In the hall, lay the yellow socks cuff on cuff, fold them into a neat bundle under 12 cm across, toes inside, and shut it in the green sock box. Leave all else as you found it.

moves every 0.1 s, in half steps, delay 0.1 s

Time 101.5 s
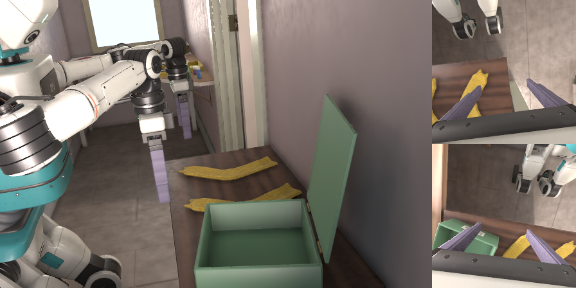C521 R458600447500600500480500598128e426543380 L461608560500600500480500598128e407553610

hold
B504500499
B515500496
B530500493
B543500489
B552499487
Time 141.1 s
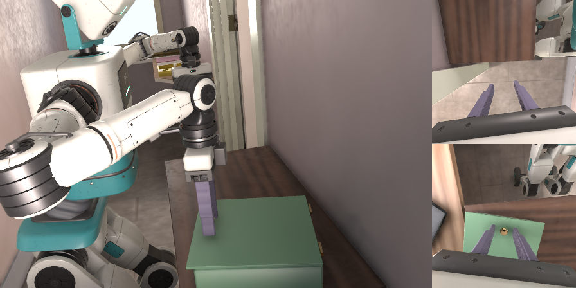C521 R484610420500600500507500600050e431553368 L471604583500600499404500473056e421547639

R500496500500500500504
R500488500
R500472500500500500511
R500450500
R500434500500500500510
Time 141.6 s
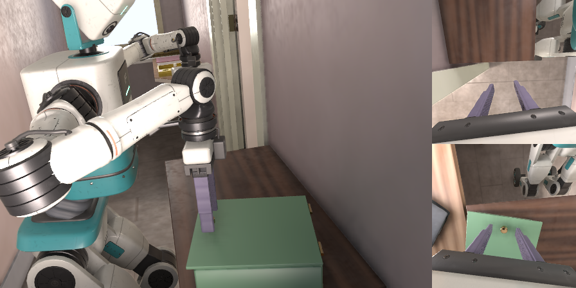C521 R484605420500600500507500600065e431553368 L471604583500600499404500473056e421547639

R500430500
R500436500500500500505
R498452501
R500470500
R500488500
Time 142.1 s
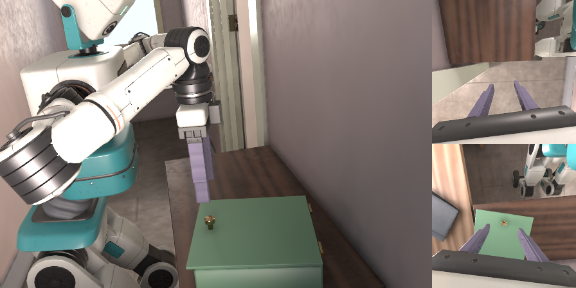C521 R484589420501600500507500600080e435549369 L471604583500600499404500473056e421547639

R500498500
hold
hold
hold
hold
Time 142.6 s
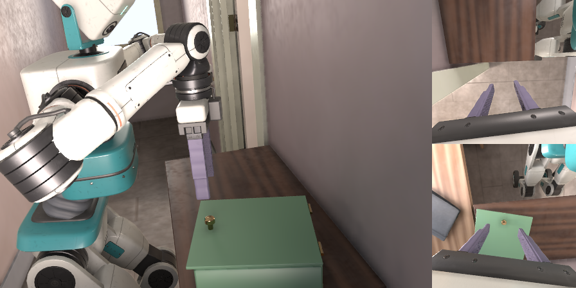C521 R484588420501600500507500600080e435548369 L471604583500600499404500473056e421547639

hold
hold
hold
hold
hold
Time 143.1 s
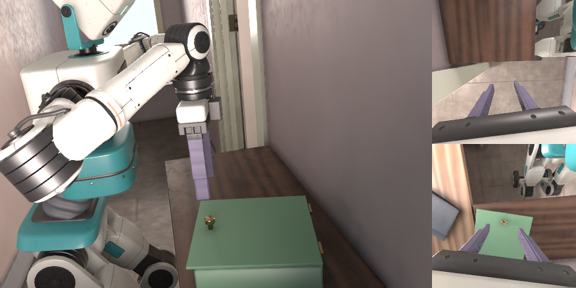C521 R484588420501600500507500600080e435548369 L471604583500600499404500473056e421547639

done
